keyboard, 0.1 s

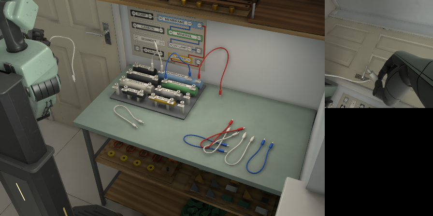R -604 875 1570, 74 45 51, -57 1 82, 0, tips 23 46 130, 25 64 130, 8 54 75, -14 52 67. Base. Camera 1249, -3 65 76, 100 4 0

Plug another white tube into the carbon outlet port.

> d23 s3 e4 l1 thumb 0 2 -2 index 0 -2 -2
